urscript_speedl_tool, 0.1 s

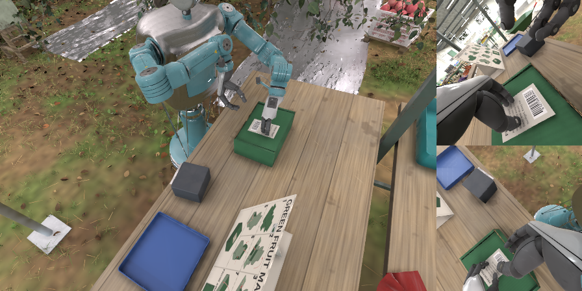R 45 595 686, 69 57 -44, -61 79 5, 32, tips 15 23 124, 21 70 126, 4 70 125. L 155 701 652, 0 100 -1, 33 1 94, 32, tips 13 -24 124, 21 -70 125, 4 -72 126. Base. Camera 810, -5 78 63, 100 6 0

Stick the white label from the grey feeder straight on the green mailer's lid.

speedl(in_tool([0.011, -0.020, -0.015, 0.03, -0.09, -0.06]), a=5) # right
rq_move(121) # right
set_thumb([0.000, 0.000, 0.000]) # right
set_index([0.000, 0.000, 0.000]) # right
set_middle([0.000, 0.000, 0.000]) # right
speedl(in_tool([0.105, 0.022, -0.001, 0.00, 0.00, 0.00]), a=5) # left
rq_move(165) # left
set_thumb([0.000, 0.000, 0.000]) # left
set_index([0.000, 0.000, 0.000]) # left
set_middle([0.000, 0.000, 0.000]) # left
set_base([0.000, 0.000, 0.00])
